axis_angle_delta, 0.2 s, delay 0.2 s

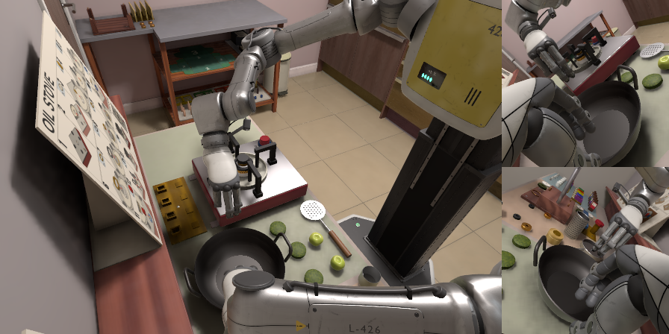R 636 -83 123, 4 16 -99, 21 96 16, 27, tips 15 29 134, 26 72 135, 7 72 135, -11 44 71. L 693 136 108, -6 -19 -98, 26 94 -20, 26, tips 15 -30 134, 26 -72 136, 7 -72 135, -11 -43 71. Base. Camera 799 350 699, -32 -64 -69, -90 44 1

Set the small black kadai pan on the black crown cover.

right position: 0.4 3.0 -1.4; rotation: 0.61 0.01 -0.79 3.6; gripper: 2.7; thumb: 0.0 0.0 0.0; index: 0.0 0.0 0.0; middle: 0.0 0.0 0.0; ring: 0.0 0.0 0.0
left position: 0.0 0.0 0.0; gripper: 2.6; thumb: 0.0 0.0 0.0; index: 0.0 -0.1 0.0; ring: 0.0 -0.1 0.0
base: 0.0 0.0 0.0
